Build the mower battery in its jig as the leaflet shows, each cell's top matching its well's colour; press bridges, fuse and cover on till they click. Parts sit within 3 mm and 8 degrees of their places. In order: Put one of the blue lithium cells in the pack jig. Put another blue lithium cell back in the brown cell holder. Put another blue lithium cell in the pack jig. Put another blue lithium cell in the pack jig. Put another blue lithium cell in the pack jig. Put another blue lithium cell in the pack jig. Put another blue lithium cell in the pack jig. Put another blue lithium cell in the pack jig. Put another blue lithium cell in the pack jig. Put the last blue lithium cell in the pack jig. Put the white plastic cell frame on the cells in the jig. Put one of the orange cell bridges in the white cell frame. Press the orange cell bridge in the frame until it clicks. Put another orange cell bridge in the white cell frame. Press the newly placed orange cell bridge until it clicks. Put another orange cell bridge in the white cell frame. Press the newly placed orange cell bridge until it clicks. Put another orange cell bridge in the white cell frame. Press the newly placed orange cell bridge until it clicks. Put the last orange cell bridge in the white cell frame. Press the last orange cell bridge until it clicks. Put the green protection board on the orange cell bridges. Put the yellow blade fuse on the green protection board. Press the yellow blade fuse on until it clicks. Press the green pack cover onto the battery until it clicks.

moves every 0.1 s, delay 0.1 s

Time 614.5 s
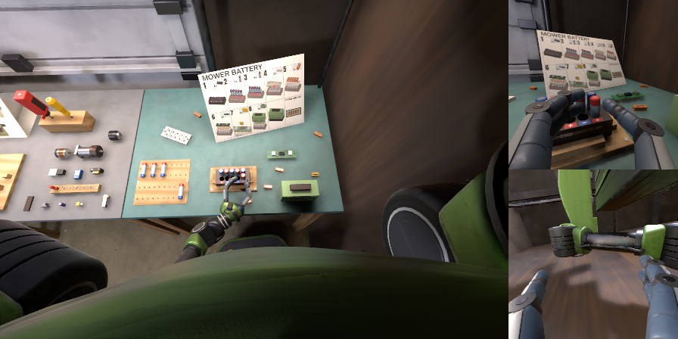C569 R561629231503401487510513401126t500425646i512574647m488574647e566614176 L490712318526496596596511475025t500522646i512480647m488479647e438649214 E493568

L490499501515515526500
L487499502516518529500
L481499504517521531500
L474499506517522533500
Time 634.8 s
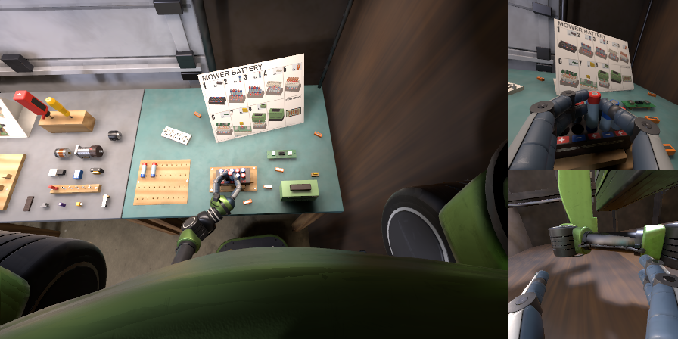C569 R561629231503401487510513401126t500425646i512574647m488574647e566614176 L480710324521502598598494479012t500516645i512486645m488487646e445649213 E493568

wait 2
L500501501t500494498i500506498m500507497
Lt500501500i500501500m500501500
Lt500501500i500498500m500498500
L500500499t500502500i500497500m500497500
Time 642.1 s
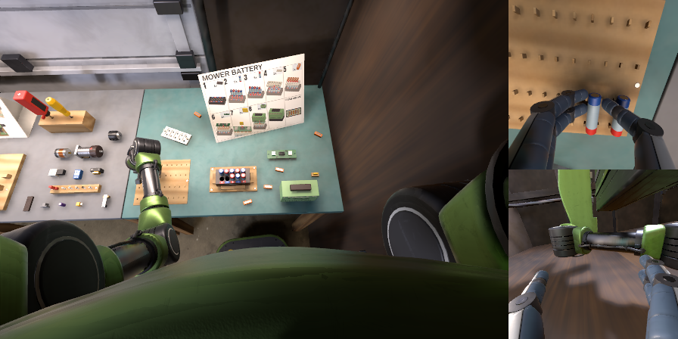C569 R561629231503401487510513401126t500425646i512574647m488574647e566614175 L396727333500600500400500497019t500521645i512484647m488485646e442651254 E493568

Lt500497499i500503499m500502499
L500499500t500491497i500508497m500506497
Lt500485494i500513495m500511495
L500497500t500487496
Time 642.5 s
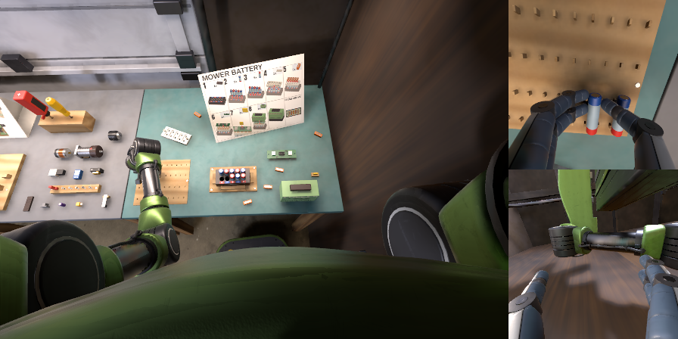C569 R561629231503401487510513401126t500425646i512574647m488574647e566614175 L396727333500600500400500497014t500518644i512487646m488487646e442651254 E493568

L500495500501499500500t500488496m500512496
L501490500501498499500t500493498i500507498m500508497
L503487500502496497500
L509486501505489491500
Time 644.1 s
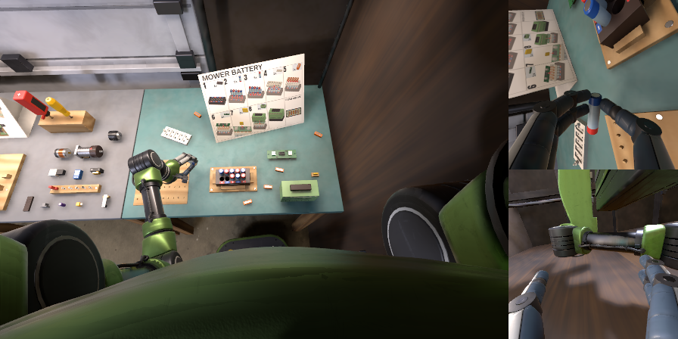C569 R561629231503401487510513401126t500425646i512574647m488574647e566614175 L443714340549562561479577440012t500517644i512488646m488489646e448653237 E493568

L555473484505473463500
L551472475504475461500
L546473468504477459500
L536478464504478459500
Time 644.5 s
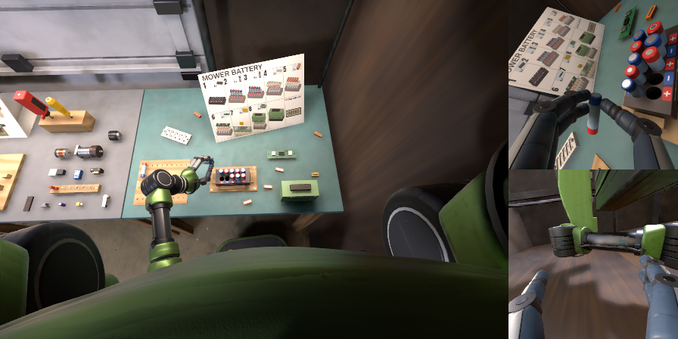C569 R561629231503401487510513401126t500425646i512574647m488574647e566614176 L462705335547537580532578445012t500517644i512488646m488489646e452651222 E493568

L526484463504477460500
L517493467502477460500
L512500473500479459500
L510506482498483458500
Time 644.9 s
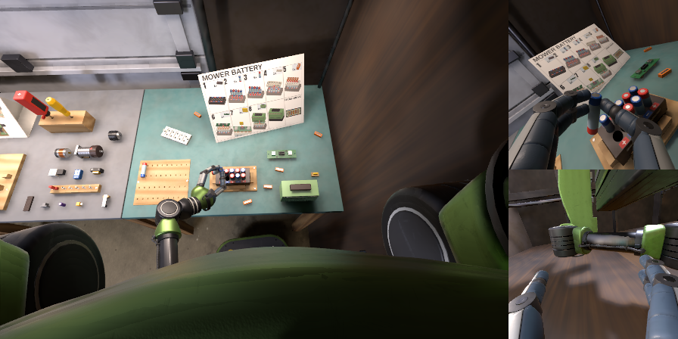C569 R561629232503401487510513401126t500425646i512574647m488574647e566614176 L471699323536514592576553462012t500517644i512488646m488489646e456646205 E493568

L510510489496486457500
L508511497496490459500t500488496i500509497m500510496
L505512502497492464500t500491497i500507498m500508497
L503514508498495475500i500507497
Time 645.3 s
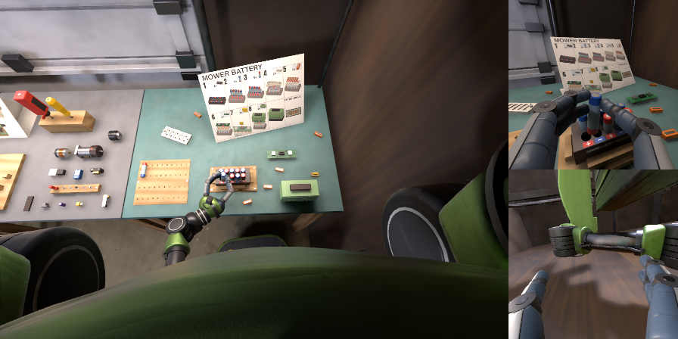C569 R561629232503401487510513401126t500425646i512574647m488574647e566614176 L474702320525503597596509475012t500517644i512488646m488488646e453645202 E493568

L503515513499497486500
L502511511
hold
hold
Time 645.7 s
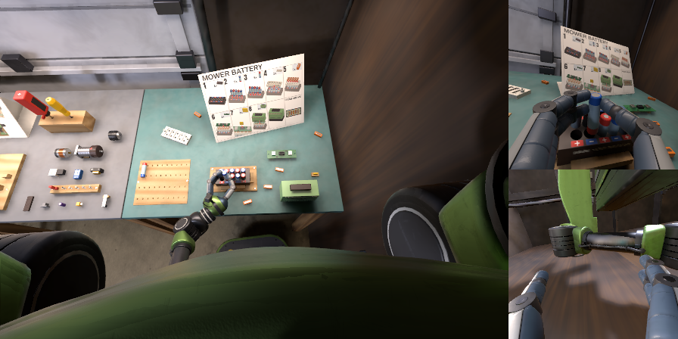C569 R561629231503401487510513401126t500425646i512574647m488574647e566614176 L475706323522500598597491478012t500518644i512488646m488488646e449648209 E493568

hold
hold
hold
hold
hold
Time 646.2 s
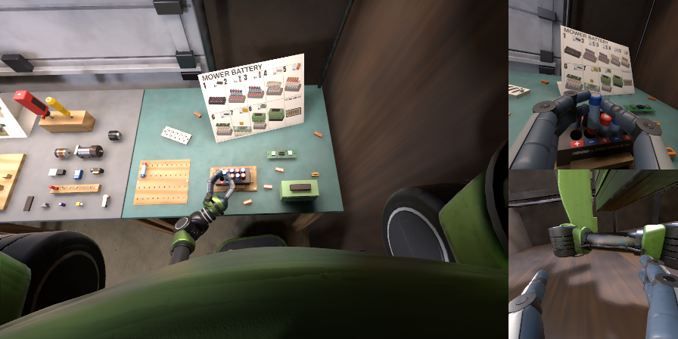C569 R561629231503401487510513401126t500425646i512574647m488574647e566614176 L475706323522500598597491478012t500518644i512488646m488488646e449648210 E493568

hold
L500501501
hold
hold
L500500501
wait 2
L499500501
L498501502500500501500
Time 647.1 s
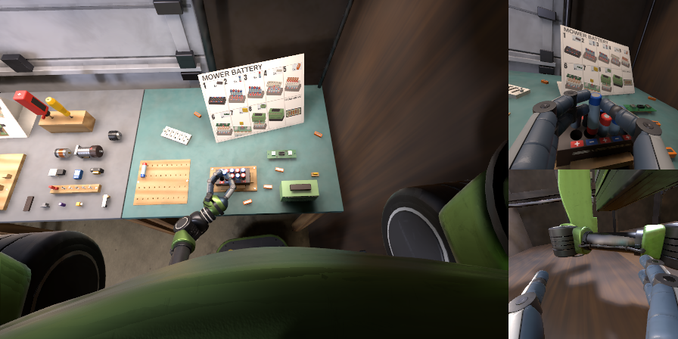C569 R561629231503401487510513401126t500425646i512574647m488574647e566614176 L475706323522500598597491478012t500518644i512488646m488488646e449649210 E493568

L498502502500500502500
L499504502
L499506501
L499507501
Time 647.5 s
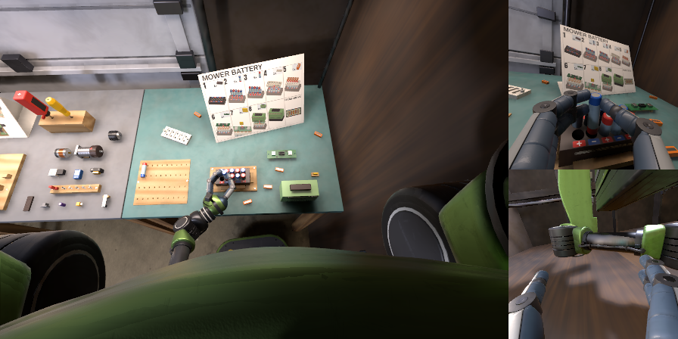C569 R561629231503401487510513401126t500425646i512574647m488574647e566614176 L474707324522500598597493478012t500518644i512488646m488488646e449649211 E493568

L499507500
L500506501
hold
hold
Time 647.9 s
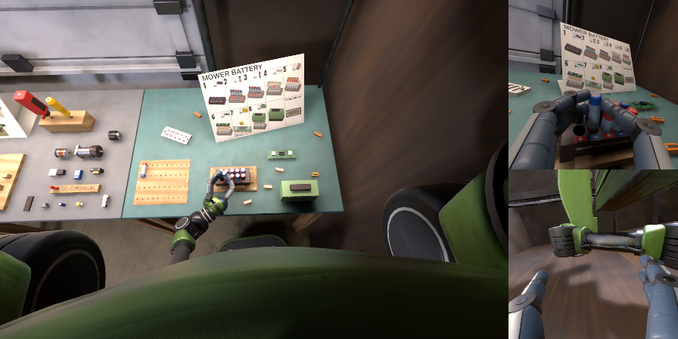C569 R561629231503401487510513401126t500425646i512574647m488574647e566614176 L474709324522500598597493478012t500518644i512488646m488488646e449649212 E493568

hold
hold
L500501500t500495499i500504499m500504499
Lt500501500i500501500m500501500
Lt500501500i500498500m500498500
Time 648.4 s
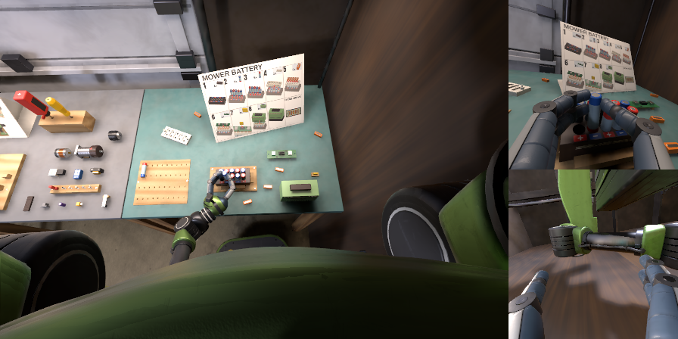C569 R561629231503401487510513401126t500425646i512574647m488574647e566614176 L474710324522501598597493478013t500518645i512488646m488488646e449649213 E493568

L499500500t500502500i500497500m500497500
L498497495t500502500i500496500m500497500
L497493489i500495500m500496500
L497491485t500501500i500495500m500495500
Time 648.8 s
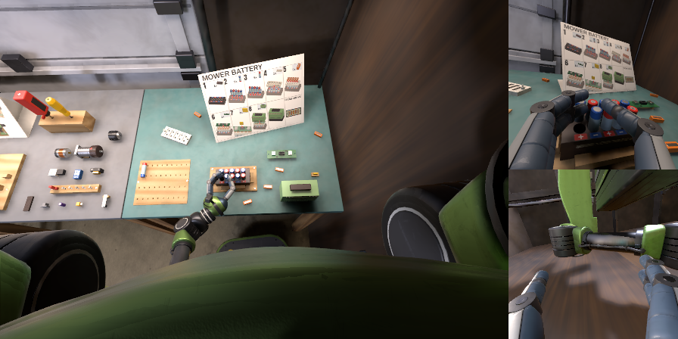C569 R561629231503401487510513401126t500425646i512574647m488574647e566614176 L474709323522501598597493478018t500521645i512485646m488485646e450649212 E493568

L497491484m500495500
hold
L498497495
Li500499500
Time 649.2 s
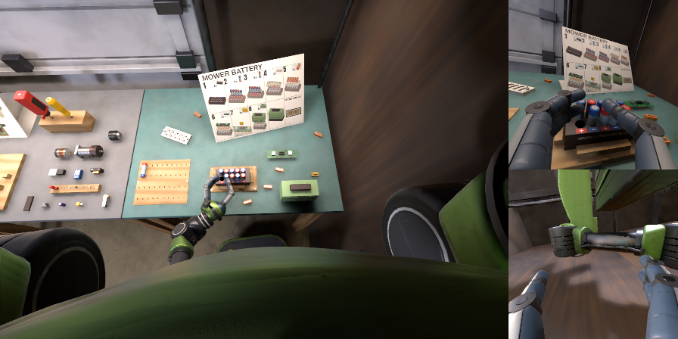C569 R561629232503401487510513401126t500425646i512574647m488574647e566614176 L473707318522501598597493478024t500521645i512480646m488480646e452647207 E493568

hold
L500500501
hold
L497500505500498499500
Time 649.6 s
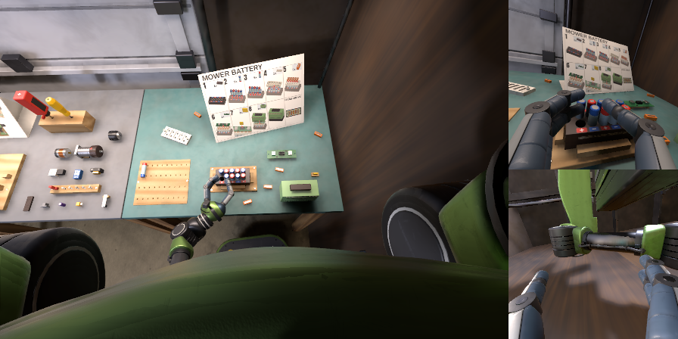C569 R561629231503401487510513401126t500425646i512574647m488574647e566614176 L473707318522501598597493478024t500521645i512480646m488480647e452647206 E493568

L490500513498496497500
L480501526496495495500
L469503538492495493500
L459506546488497492500
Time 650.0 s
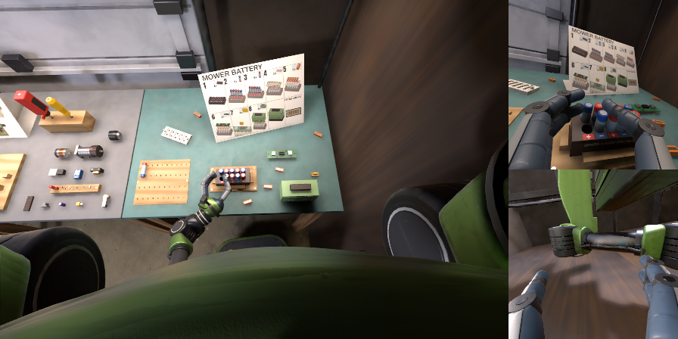C569 R561629232503401487510513401126t500425646i512574647m488574647e566614176 L469707323518502598598489482024t500521645i512480646m488480647e452648209 E493568

L448509547483500494500
L439510540478502496500
L431510528472503500500
L426507518468503503500
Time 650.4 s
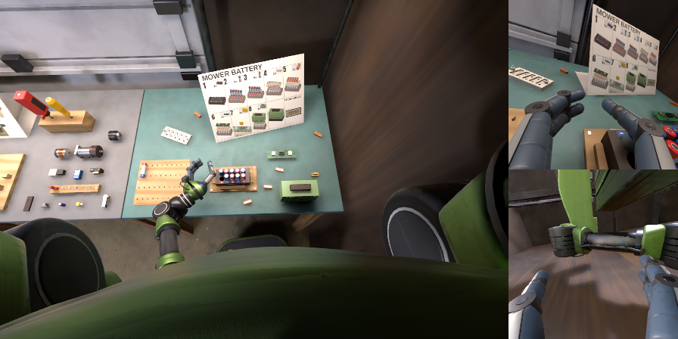C569 R561629231503401487510513401126t500425646i512574647m488574647e566614175 L451710337519520596597479485024t500521645i512480646m488480647e454651222 E493568

L423505512464503505500
L422503509462503506500
L422503507461502507500
L423502505460501508500
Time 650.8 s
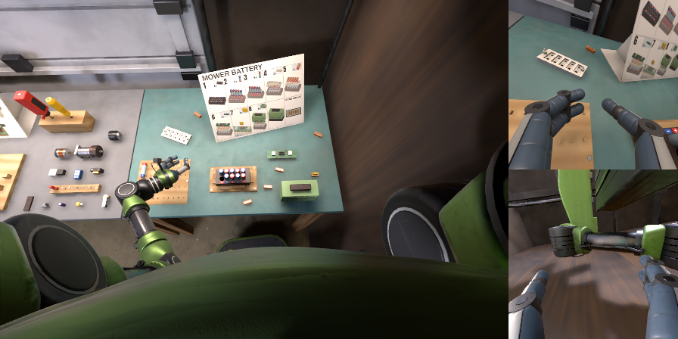C569 R561629231503401487510513401126t500425646i512574647m488574647e566614176 L426713341521558579597479489024t500521645i512480646m488480647e449653236 E493568

L424500505459500510500
L428500504458499511500
L433501505457499511500
L445503504459498511500
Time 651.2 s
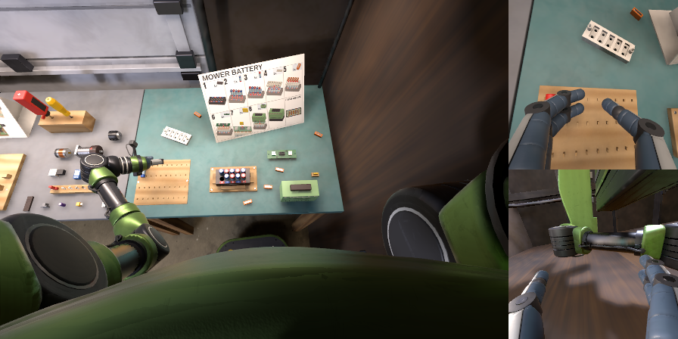C569 R561629231503401487510513401126t500425646i512574647m488574647e567614175 L400714342513589544599486498024t500521645i512480646m488480647e434651253 E493568

L458506504463498511500
L473510503471498510500
L486515501482499507500
L495515500
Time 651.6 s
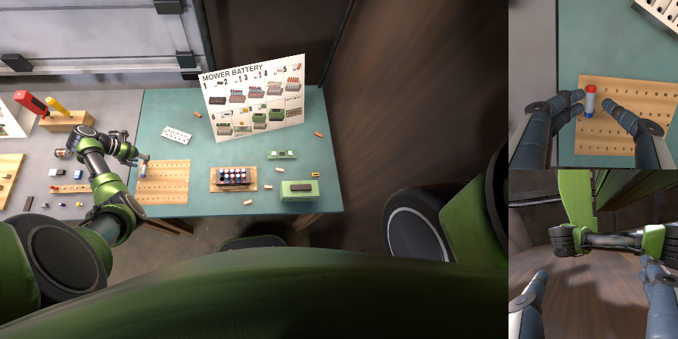C569 R561629231503401488510513401126t500425646i512574647m488574647e567614175 L386718341502600505600498504024t500521645i512480646m488480647e420642271 E493568

L499510499497500501500
hold
hold
hold
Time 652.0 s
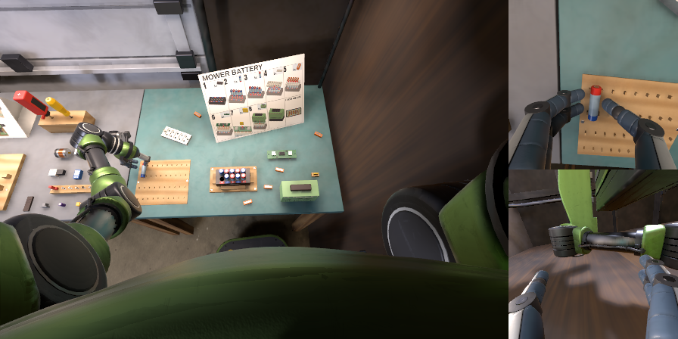C569 R561629231503401487510513401126t500425646i512574647m488574647e567614175 L384721341500600500600500504024t500521645i512480646m488480647e417639276 E493568

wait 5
L501499499
hold
hold
L503506500
L504514500500501501500
L504517500
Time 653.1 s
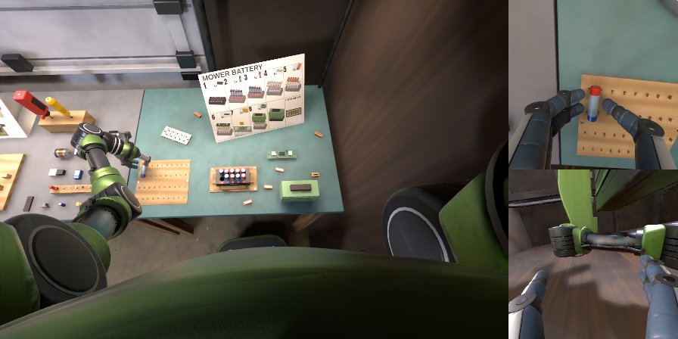C569 R561629231503401487510513401126t500425646i512574647m488574647e567614175 L385722341500600500600500504024t500521645i512480646m488480647e418639276 E493568

L502516500
L501510500
hold
hold
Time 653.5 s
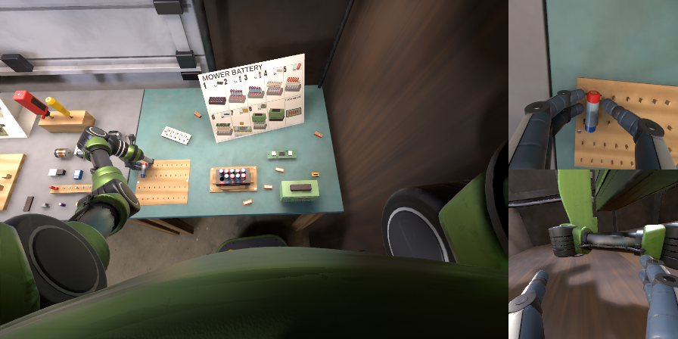C569 R561629231503401487510513401126t500425646i512574647m488574647e567614175 L385727342500600500600500503024t500521645i512480646m488480647e417638278 E493568

hold
Lt500497500i500504500m500504500
Lm500505500
L500499499t500496500i500504500
Lt500496501i500499500m500505500
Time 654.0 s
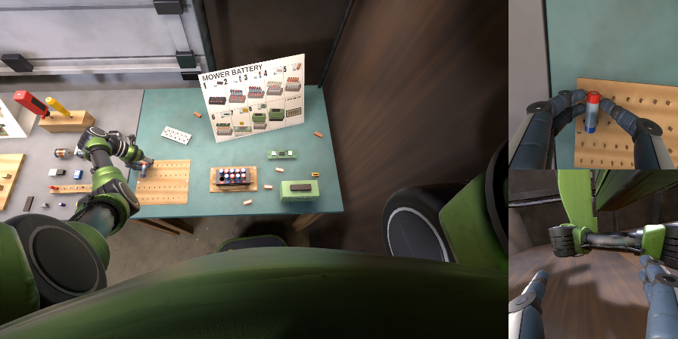C569 R561629231503401487510513401126t500425646i512574647m488574647e567614175 L385727342500600500600500503019t500519645i512481647m488483647e417638278 E493568

Lt500501501m500505500
L501500499t500502500m500505500
L501500499t500496498i500504499m500503499
Lt500488496i500509498m500507497
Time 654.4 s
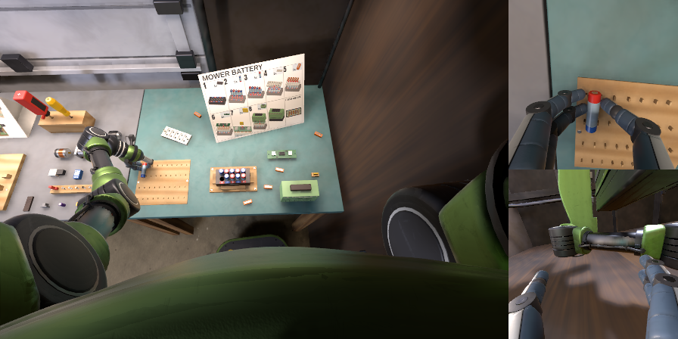C569 R561629231503401487510513401126t500425646i512574647m488574647e566614175 L385727341500600500600500503019t500519646i512480647m488486647e417638278 E493568

Lt500483493i500514495m500512494
L501498500t500489496i500509497m500510496
L501497500t500490496i500510497m500512495
L501495500t500489496i500510497m500514494
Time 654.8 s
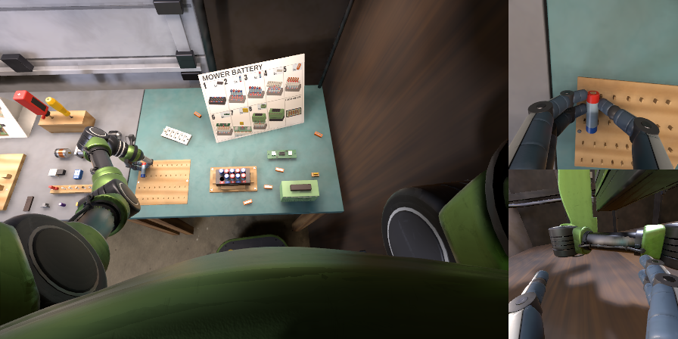C569 R561629231503401487510513401126t500425646i512574647m488574647e567614175 L385727341500600500600500503013t500514644i512484646m488485647e417638278 E493568

L501490500501500499500t500490497i500509498m500513495
L503486500504500498500t500492497i500507498m500511495
L508485498513500494500t500491497i500506498
L517486494522500491500
